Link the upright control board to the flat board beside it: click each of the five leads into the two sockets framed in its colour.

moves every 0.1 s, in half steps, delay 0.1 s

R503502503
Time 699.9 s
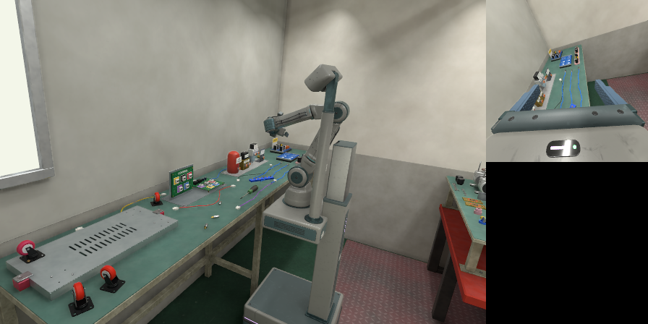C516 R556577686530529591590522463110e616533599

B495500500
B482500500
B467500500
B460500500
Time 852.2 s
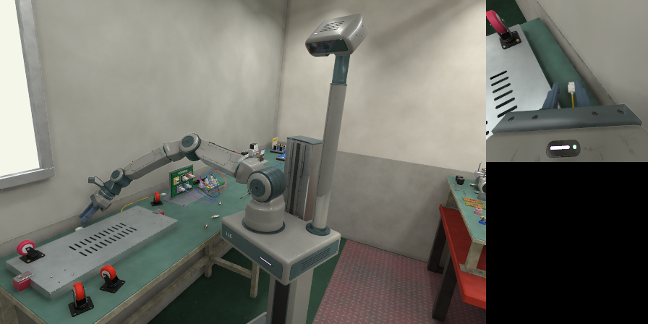C516 R335657521442569457441500580030e448576548

R497506500
hold
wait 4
R501498499
hold
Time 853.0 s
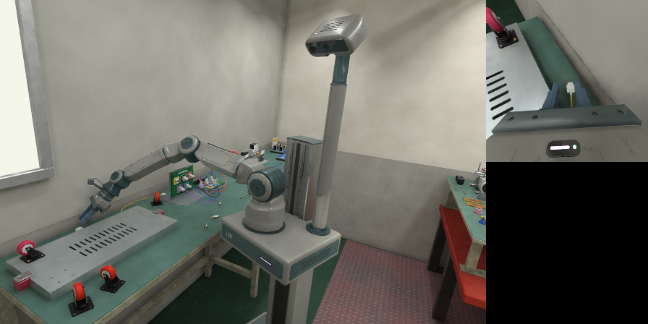C516 R334657521442569457441500581030e448577548

hold
hold
R497506500500500500497
R494512500
R490524502500502500500
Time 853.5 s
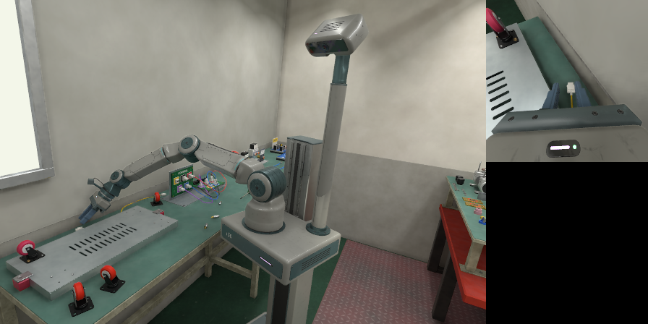C516 R334658521442569457441500581027e447578548

R487530502
R492534500500502500500
R496530499
R499520501
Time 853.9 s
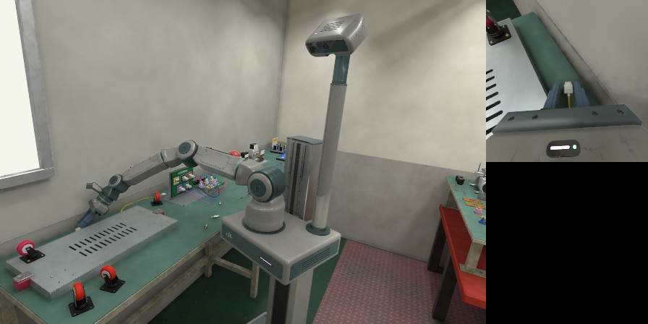C516 R332664521441569458442500581027e446584546

R500512500
R500504500
hold
R500498500500500500473
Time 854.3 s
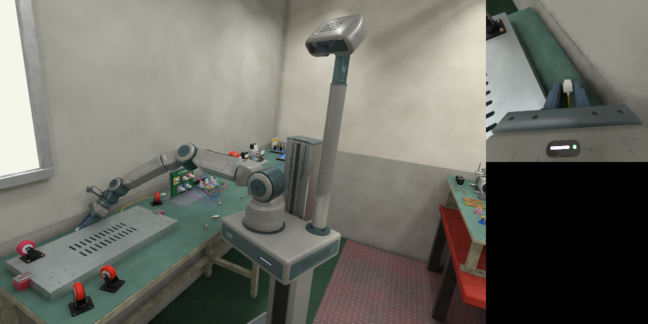C516 R332666521441569458442500581027e445585546

hold
R500500500
hold
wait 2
R500494500
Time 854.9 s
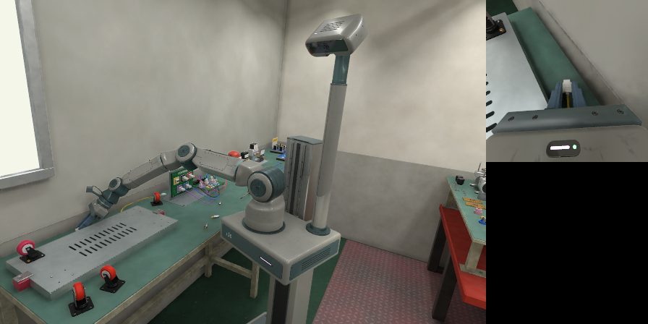C516 R332666521441569458442500581018e445585546

R500486500
R501466501
R504444501
R504418501500498500500
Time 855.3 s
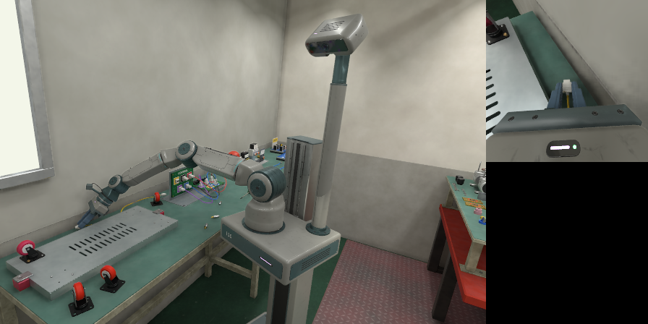C516 R332660521441569458442500581018e446580547

R503398503499498501500e517438508
R502386504497498503500
R503382506
R503380506496500504500
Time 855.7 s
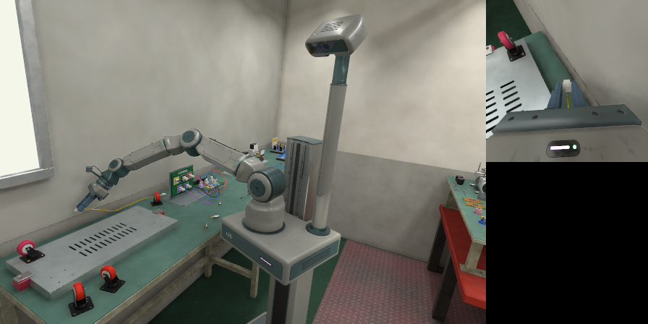C516 R333638522441568457441500581018e450566547

R503380506496500504500
R505380507496500504500
R503380508496500504500e524448497
R503382506496500504500e524454497
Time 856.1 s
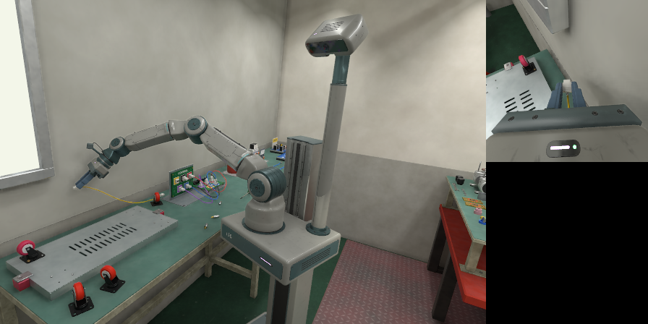C516 R333613524439565455441500581018e456553547

R502382507496500504500e520458493
R503380506497500506500e516458488
R503380506497500506500
R503382506496500504500
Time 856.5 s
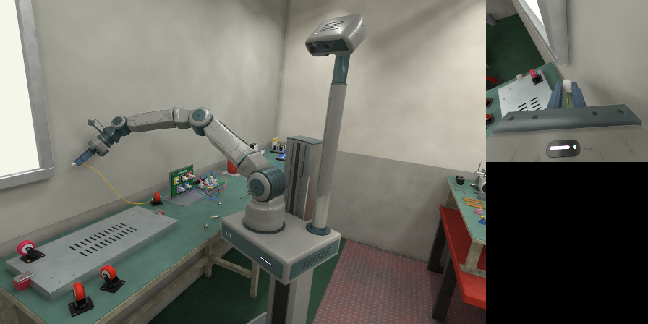C516 R334588525436562454441500581018e460545544

R503390506496500504500
R502408504
R502428504497500503500
R500456503
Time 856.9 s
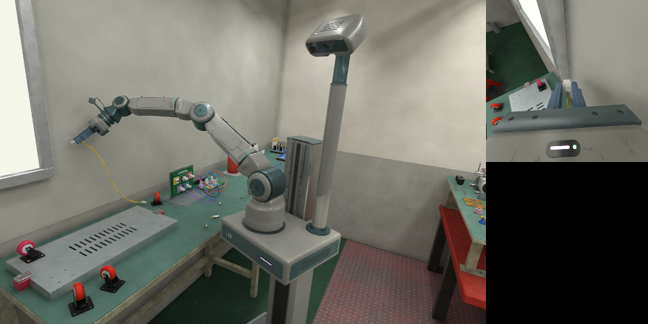C516 R335568526435559453441500581018e460540541

R499478501
hold
hold
hold
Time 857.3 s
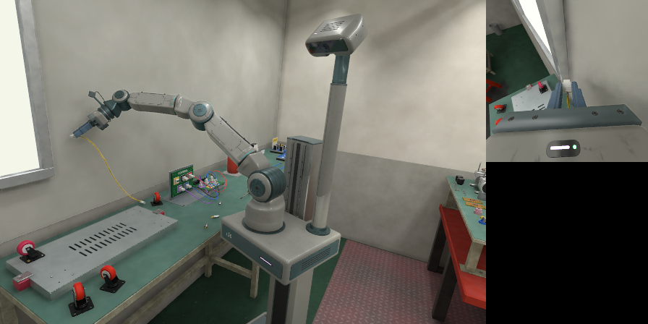C516 R334566526435559452441500581018e460540540

R501500501
hold
hold
R504498501
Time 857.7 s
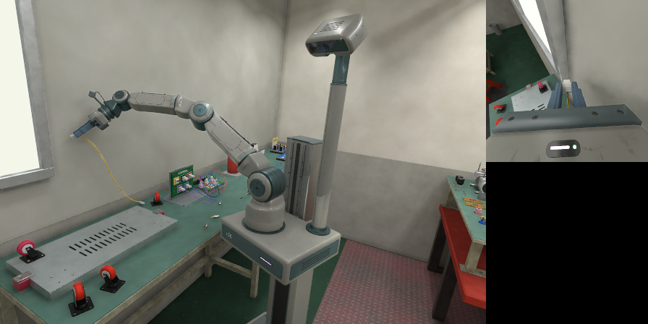C516 R335566527435559452441500581018e460540540

R513494504
R532486510500498503500
R550478519499498504500e554468533
R572470528496498504500
